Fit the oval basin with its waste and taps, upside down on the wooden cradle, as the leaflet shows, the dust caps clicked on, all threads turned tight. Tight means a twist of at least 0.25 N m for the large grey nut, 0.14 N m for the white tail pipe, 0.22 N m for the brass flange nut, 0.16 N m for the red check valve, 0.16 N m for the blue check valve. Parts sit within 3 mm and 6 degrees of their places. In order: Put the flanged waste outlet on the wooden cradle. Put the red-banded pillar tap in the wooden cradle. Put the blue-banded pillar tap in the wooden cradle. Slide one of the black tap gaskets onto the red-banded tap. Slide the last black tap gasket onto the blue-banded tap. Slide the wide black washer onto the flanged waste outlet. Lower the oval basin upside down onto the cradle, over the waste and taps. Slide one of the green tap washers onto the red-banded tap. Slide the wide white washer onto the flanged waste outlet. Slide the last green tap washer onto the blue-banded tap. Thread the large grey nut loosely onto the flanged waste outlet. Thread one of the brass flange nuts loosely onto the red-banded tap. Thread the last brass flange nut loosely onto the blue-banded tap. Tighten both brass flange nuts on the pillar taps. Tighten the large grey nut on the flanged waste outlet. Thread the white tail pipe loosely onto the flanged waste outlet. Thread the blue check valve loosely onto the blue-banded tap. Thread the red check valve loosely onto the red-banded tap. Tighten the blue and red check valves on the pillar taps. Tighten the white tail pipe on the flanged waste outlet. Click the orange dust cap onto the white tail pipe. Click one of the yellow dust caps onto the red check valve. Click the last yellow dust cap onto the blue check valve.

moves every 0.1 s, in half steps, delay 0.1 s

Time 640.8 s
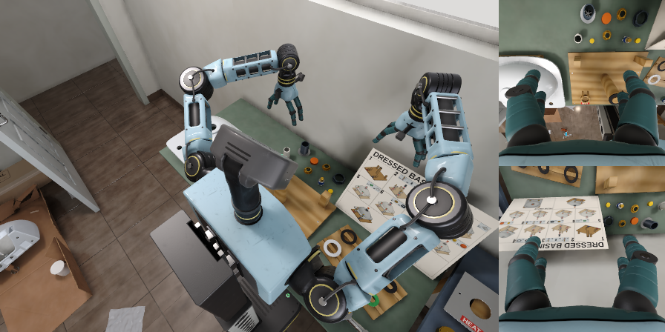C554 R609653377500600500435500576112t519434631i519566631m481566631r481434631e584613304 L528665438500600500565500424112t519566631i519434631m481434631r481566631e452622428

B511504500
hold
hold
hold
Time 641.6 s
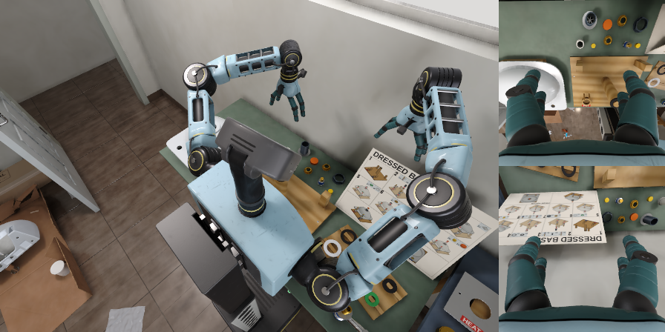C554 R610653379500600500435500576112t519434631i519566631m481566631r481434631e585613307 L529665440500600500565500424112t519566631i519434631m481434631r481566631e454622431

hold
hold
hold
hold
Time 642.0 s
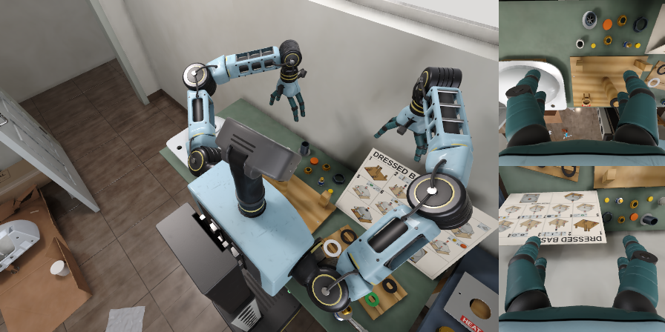C554 R610653379500600500435500576112t519434631i519566631m481566631r481434631e585613307 L529664440500600500565500424112t519566631i519434631m481434631r481566631e454622431

L508520501500492500500t500489500i500511500m500511500r500489500
L519544507500480500500t500488500i500512500m500512500r500488500
L532578513500468500500t500489500i500511500m500511500r500489500
L544604519500456500500t500489500i500511500m500511500r500489500
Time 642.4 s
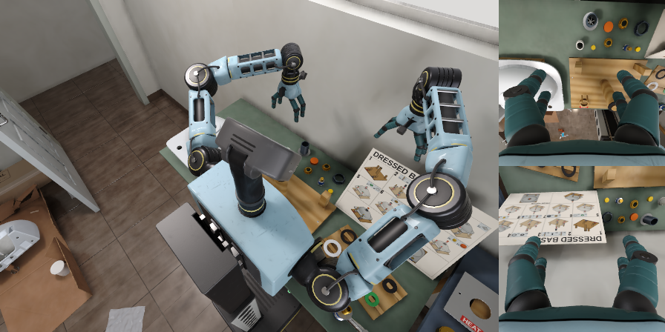C554 R610653379500600500435500576112t519434631i519566631m481566631r481434631e585613307 L532670441500600499572500430094t519554631i519445631m481445631r481555631e456623432

L553626522500448498500t500489500i500511500m500511500r500489500
L559638525502442498500t500489500i500511500m500511500r500489500e565534510
L561644525502440498500t500489500i500511500m500511500r500489500e574540507
L561648527502438498500t500489500i500511500m500511500r500489500e583544503
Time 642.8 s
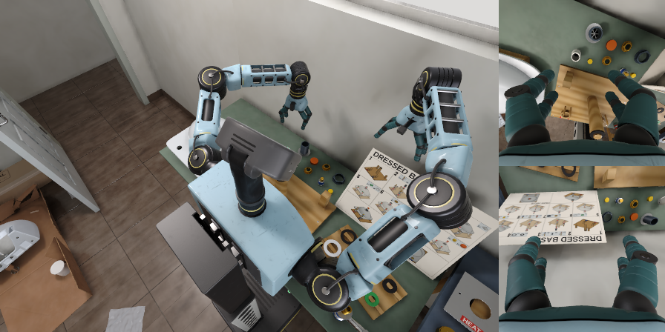C554 R610653379500600500435500576112t519434631i519566631m481566631r481434631e585613307 L541693445499600499590500456068t519541631i519457632m481457632r481543631e466629433

L561648527502438498500t500489500i500511500m500511500r500489500
L561644527502440498500t500494500i500511500m500511500r500489500
L555632525503444496500t500495500i500505500m500505500r500495500
L548614519505452497500t500496500i500505500m500505500r500495500
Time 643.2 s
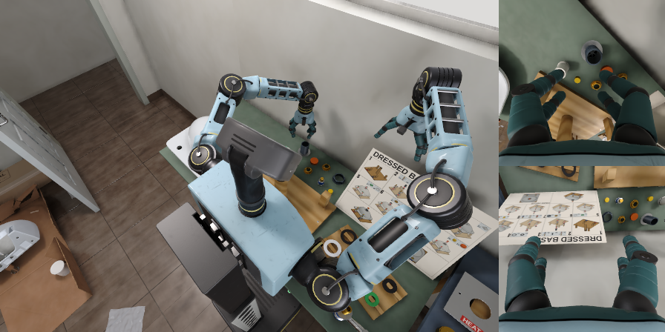C554 R610653379500600500435500576112t519434631i519566631m481566631r481434631e585613307 L551717450499600498599501489047t519531632i519468632m481468632r481532632e481639433

L534586513505464497500t500495499i500506499m500506499r500494499
L525558510502474498500t500489497i500516496m500516496r500484496
L514534504t500500499i500501500m500501500r500499500
L506518503502492498500t500503500
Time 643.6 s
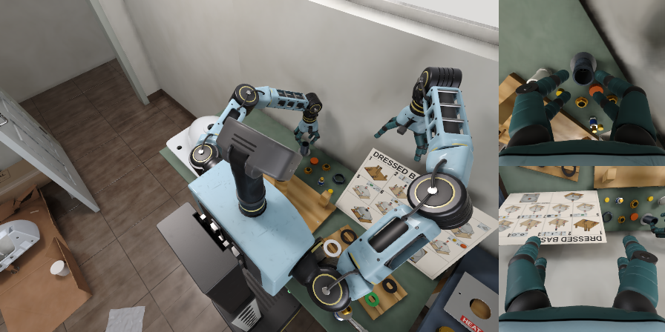C554 R610653379500600500435500576112t519434631i519566631m481566631r481434631e585613307 L556729452499600499600501507029t519523630i519478630m481478630r481522630e488646431

L502506500t500505501r500506501
Lt500502501
Li500499500m500499500r500501500
hold
hold
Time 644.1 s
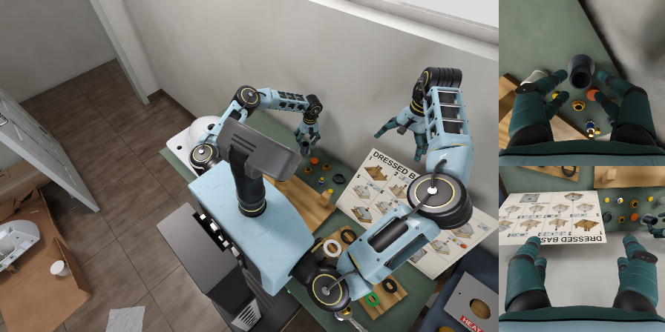C554 R610653379500600500435500576112t519434631i519566631m481566631r481434631e585613307 L557730453500600500600500508040t519528631i519472631m481472631r481528631e489647430

hold
hold
L497496495
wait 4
L498514498
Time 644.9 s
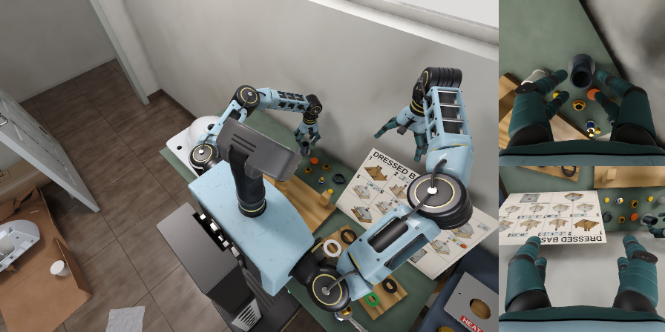C554 R610653379500600500435500576112t519434631i519566631m481566631r481434631e585613307 L557730452500600500600500508040t519528631i519472631m481472631r481528631e488646431

L496530497
L496544497
L496548499
L498540500
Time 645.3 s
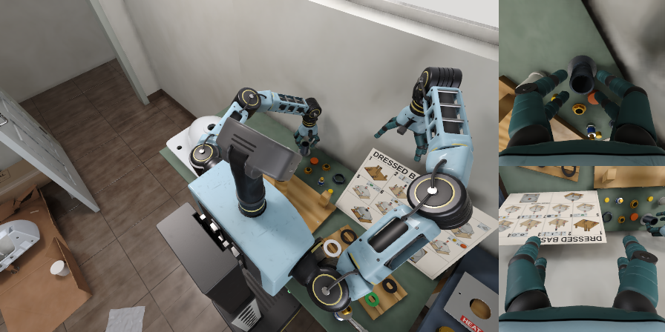C554 R610653379500600500435500576112t519434631i519566631m481566631r481434631e585613307 L556736453500600500600500508040t519528631i519472631m481472631r481528631e490650430

L498528498t500494500i500506500m500506500r500494500
Lt500497499i500505499m500505499r500496499
Lt500488497i500519495m500519495r500482495
L498500498t500495500i500505500m500505500r500495500
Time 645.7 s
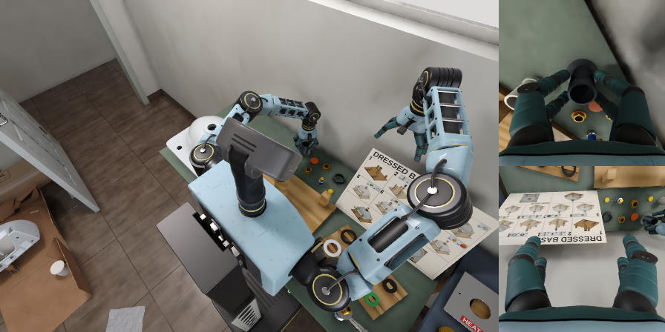C554 R610653379500600500435500576112t519434631i519566631m481566631r481434631e585613307 L556739453500600500600500508027t519523630i519479630m481479630r481522630e490652430

L498500498i500503501m500503501
Lt500497500i500507499m500506499r500493499
Lt500486494i500524489m500524489r500476490
Lt500476488i500536478m500536478r500464479
Lt500478489i500534479m500533479
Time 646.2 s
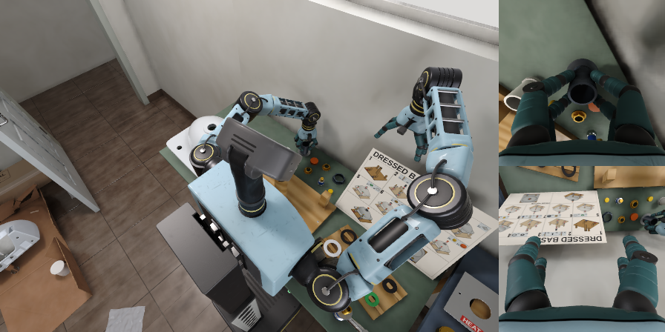C554 R610653379500600500435500576112t519434631i519566631m481566631r481434631e585613307 L556740453500600500600500508017t519518630i519484630m481485630r481517630e490652430

Lt499481491i500531481m500531482r500468481
Li500531482m500530483
hold
Lm500530482
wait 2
L497472493
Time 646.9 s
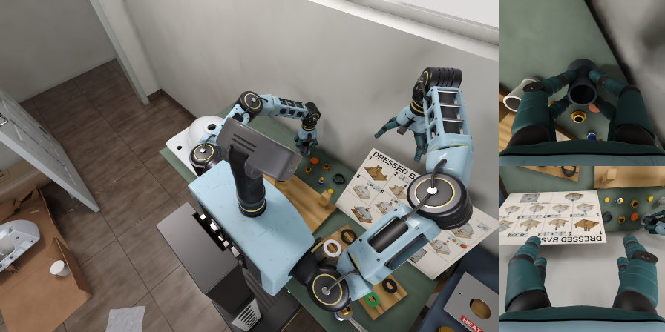C554 R610653379500600500435500576112t519434631i519566631m481566631r481434631e585613307 L556740453500600500600500508016t519517629i519485629m481485629r481516630e490652430

L492446487
L481418463
L466404434
L453394408
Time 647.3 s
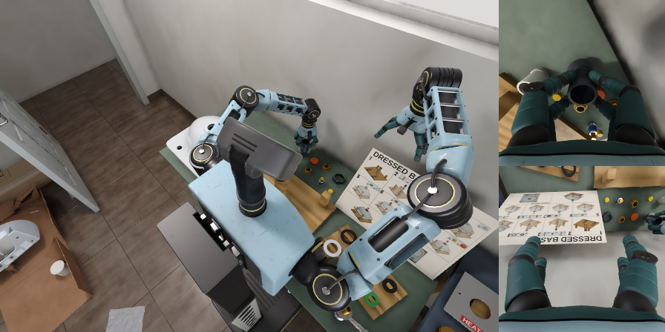C554 R610653379500600500435500576112t519434631i519566631m481566631r481434631e585613307 L554729448500600501600500508016t519517629i519485629m481485629r481516630e484644432

L444388390e423432513
L441386382
L440386379498500502500
L440388379
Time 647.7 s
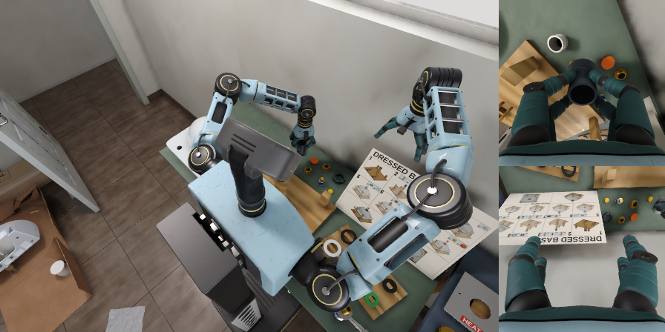C554 R610653379500600500435500576112t519434631i519566631m481566631r481434631e585613307 L545710429501600501600499508016t519517629i519485629m481485629r481516629e471632434

L440388379
L438388379
L440390378e464448482
L447402369e483446477
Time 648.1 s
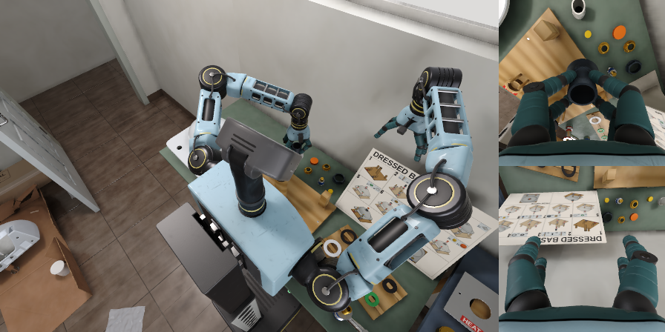C554 R610653379500600500435500576112t519434631i519566631m481566631r481434631e585613307 L535692410501600501600499508016t519517629i519485629m481485629r481516629e462624432

L454418363e502446474
L449448369e508456477
L445474386e503468482
L446496415
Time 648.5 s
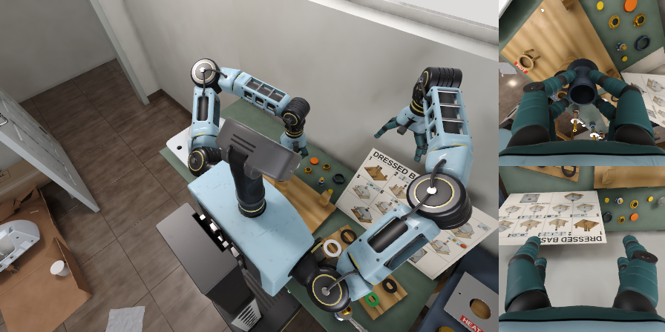C554 R610653379500600500435500576112t519434631i519566631m481566631r481434631e585613307 L527682389501600501600499508016t519517629i519485629m481485629r481516629e462616428

L456506445
L470508469
L484506483
L491502491
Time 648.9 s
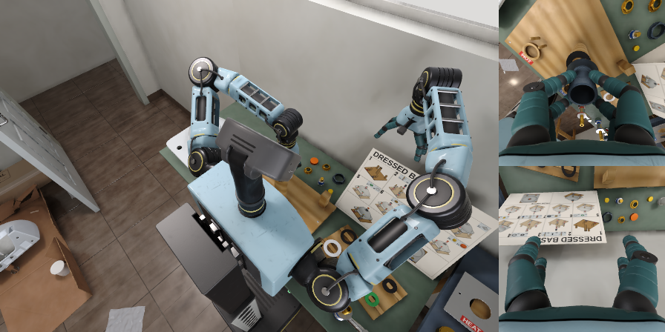C554 R610653379500600500435500576112t519434631i519566631m481566631r481434631e585613307 L521683382500600500600500508016t519517629i519485629m481485629r481516629e461615427

hold
hold
L498500498
hold
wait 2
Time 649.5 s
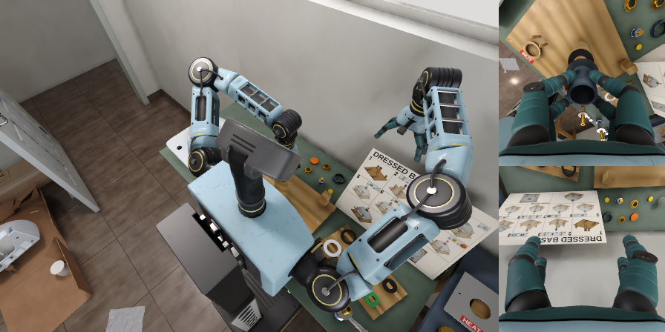C554 R610653379500600500435500576112t519434631i519566631m481566631r481434631e585613307 L521683381500600500600500508016t519517629i519485629m481485629r481516629e461615427

L497500506t499482492i501531481m501530482r501468480
L494504513
L491506521
L491508521
L494510515
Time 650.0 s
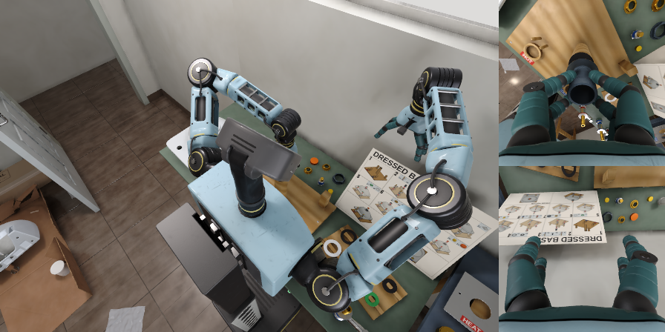C554 R610653379500600500435500576112t519434631i519566631m481566631r481434631e585613307 L520684384500600500600500508016t519517629i519485629m481485629r481516629e459617429

L497514506
L498516500
L500516498
L500516498
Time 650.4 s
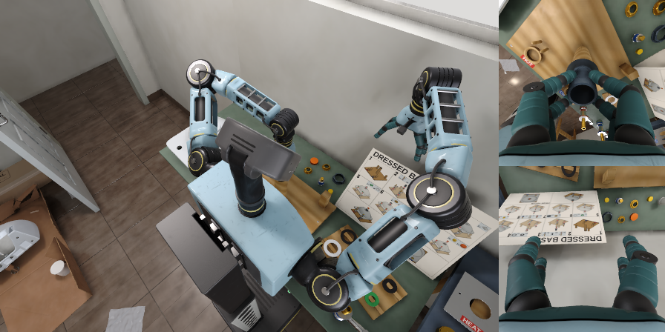C554 R610653379500600500435500576112t519434631i519566631m481566631r481434631e585613307 L519686385500600500600500508016t519517629i519485629m481485629r481516629e458618429

L498516498
L498512498
hold
hold
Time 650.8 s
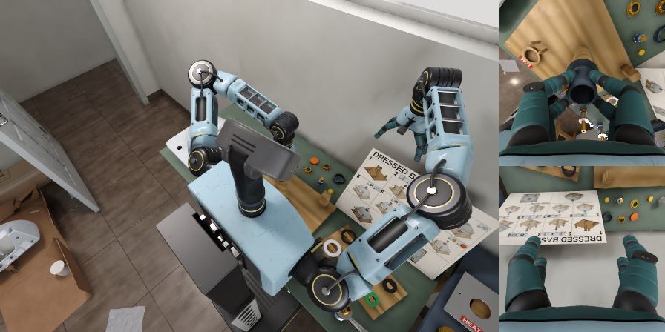C554 R610653379500600500435500576112t519434631i519566631m481566631r481434631e585613307 L519689385500600500600500508016t519517629i519485629m481485629r481516629e459619430

hold
Lt499491496i501517492m501517492r501482492
Lt500501500i500500501m500500501r500500501
Lt500502500i500498500m500498500r500502500
Lt500503500i500496500m500496500r500503500
Lt500507501i500491500m500491500r500507500
Lt499510502i500489501m500488501r500509501
Lt499508502i500490501r500508501
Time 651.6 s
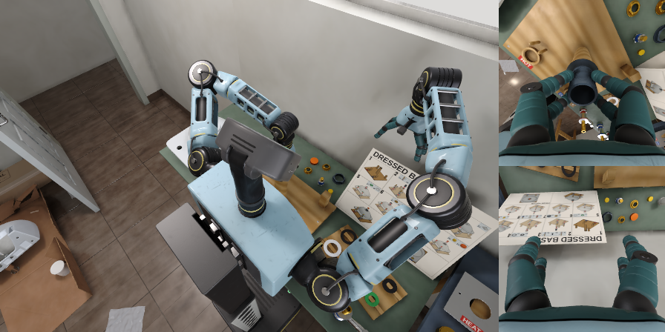C554 R610653379500600500435500576112t519434631i519566631m481566631r481434631e585613307 L519689385500600500600500508029t519523630i519478630m481479630r481522630e459619430

Lt500503501i500495501m500495501r500504501
L500488500i500499500
L503466505t500499500
L513444520t500497499i500504499m500504499r500496499
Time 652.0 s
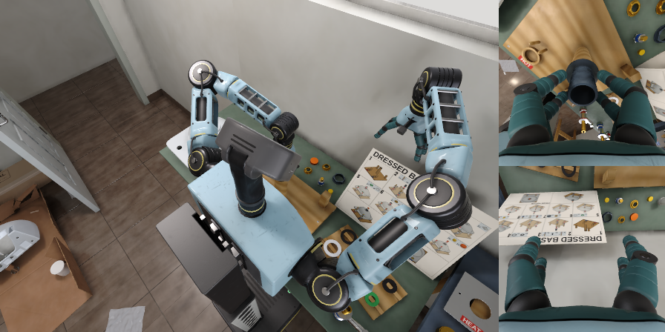C554 R610653379500600500435500576112t519434631i519566631m481566631r481434631e585613307 L520688385500600500600500508041t519528631i519472631m481472631r481528631e459619429

L526428542t500489497i500517496m500517496r500483496e485488494
L527438573t500495499i500507499m500507499r500493499e478500501
L518464606t500488497i500518495m500518495r500482495e466520509
L491496626t500504502i500493502m500494502r500507502e445542516
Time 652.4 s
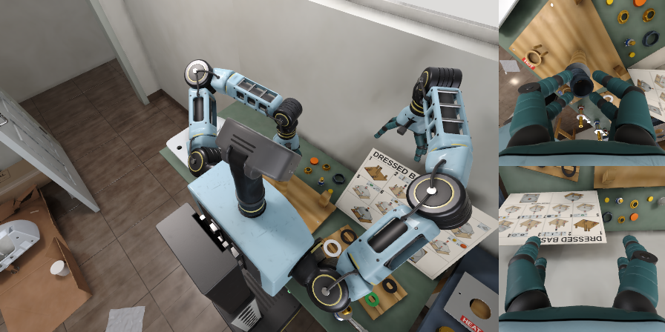C554 R610653379500600500435500576112t519434631i519566631m481566631r481434631e585613307 L523678394500600500600500508023t519521629i519482629m481481629r481518629e455619429

L457518635e419560516
L427528633i500489503m500489503e399576511
L410534626e391584501
L410536624e402582493
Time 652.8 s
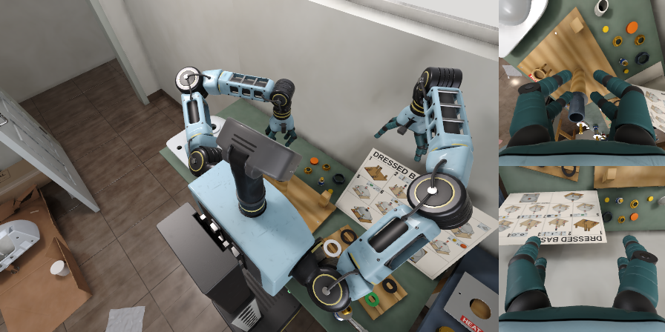C554 R610653379500600500435500576112t519434631i519566631m481566631r481434631e585613307 L517680416501600499600500508032t519524631i519476631m481477631r481523631e439630432

L424538628e425566489
L442534627
L456532617
L467524596
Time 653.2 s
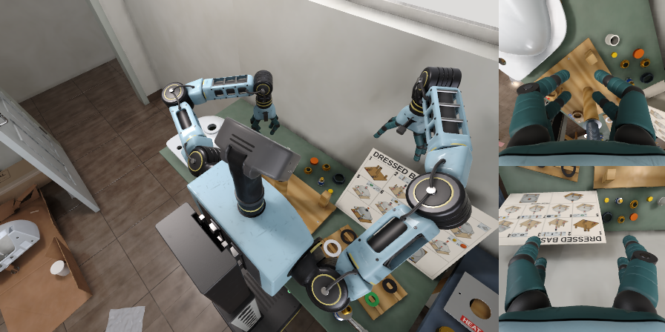C554 R610653379500600500435500576112t519434631i519566631m481566631r481434631e585613307 L505686437501600498600499508033t519525631i519475631m481475631r481525631e429640430

L475518571
L485510546
hold
L497502508
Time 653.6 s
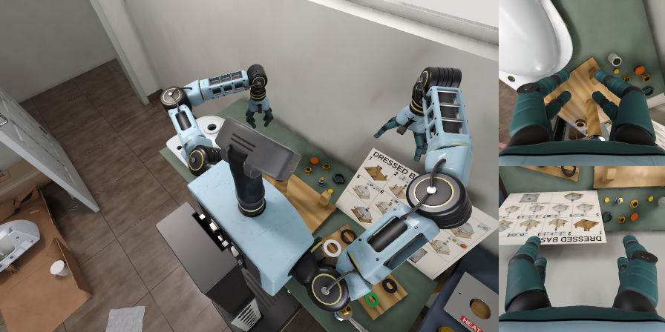C554 R610653379500600500435500576112t519434631i519566631m481566631r481434631e585613307 L501689449500600499600500508033t519525631i519475631m481475631r481525631e428642430

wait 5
L501498496
hold
hold
L501498496 B497501500
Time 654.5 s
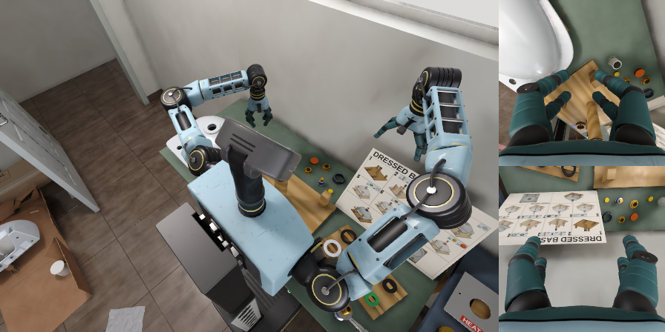C554 R610653379500600500435500576112t519434631i519566631m481566631r481434631e585613307 L501689450500600500600500508033t519525631i519475631m481475631r481525631e428642430

B488503500
B475507500
B462511500
B452514500
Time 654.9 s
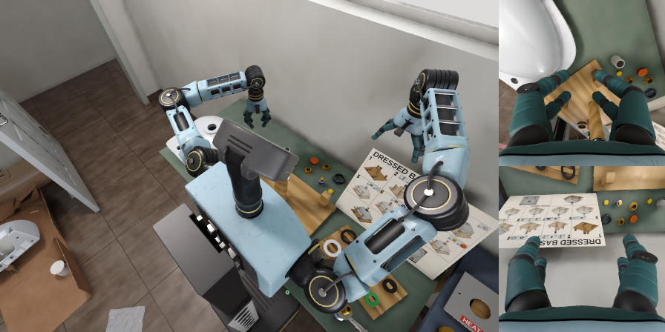C554 R604654376500600500435500576112t519434631i519566631m481566631r481434631e576613302 L496690447499600500600501508033t519525631i519475631m481475631r481525631e418642425

B445516501
B441517501
B441517500
B444516500
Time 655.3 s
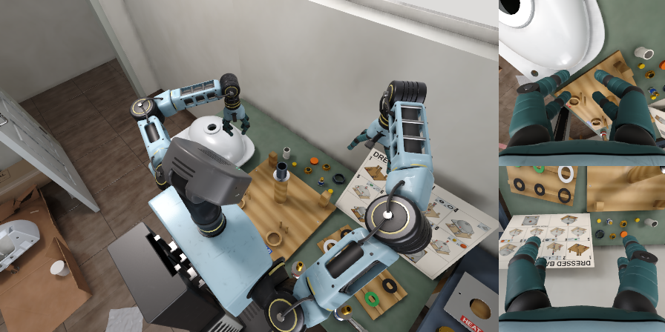C554 R579653365500600500435500576112t519434631i519566631m481566631r481434631e553613292 L471689436500600500600500508033t519525631i519475631m481475631r481525631e395642415

B450514500
B458511500
B470508500
B483505501
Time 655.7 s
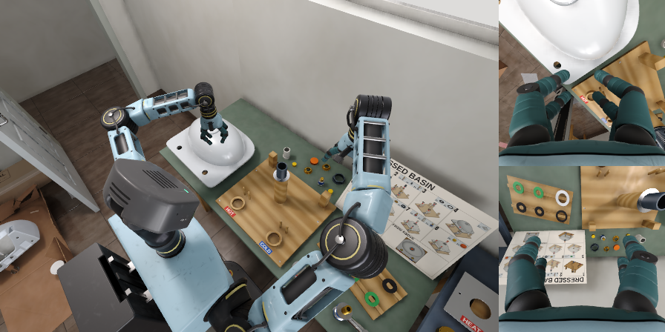C554 R560653356500600500435500576112t519434631i519566631m481566631r481434631e535613285 L452689427500600500600500508033t519525631i519475631m481475631r481525631e378642407

hold
hold
hold
hold
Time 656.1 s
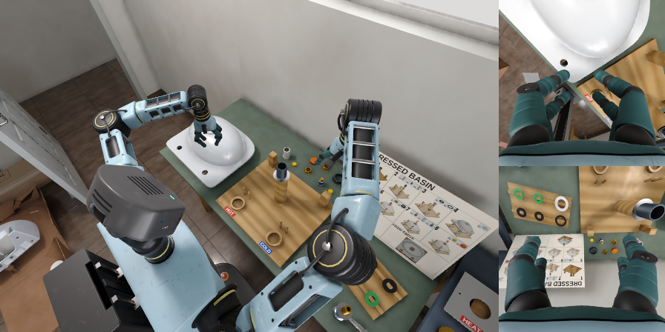C554 R559653356500600500435500576112t519434631i519566631m481566631r481434631e534613284 L450690427500600500600500508033t519525631i519475631m481475631r481525631e377642406

hold
hold
hold
hold
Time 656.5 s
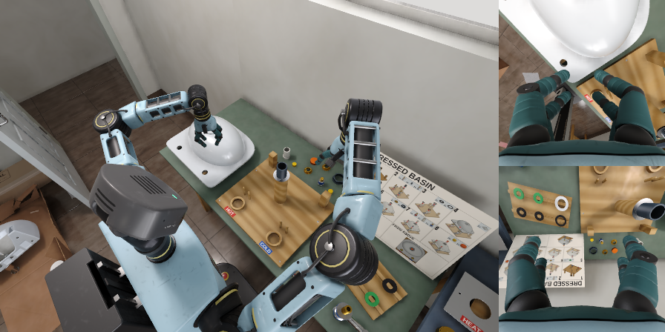C554 R558653355500600500435500576112t519434631i519566631m481566631r481434631e534613284 L450689426500600500600500508033t519525631i519475631m481475631r481525631e376642406

hold
hold
hold
R491514482500498500500t500504500i500496500m500496500r500504500
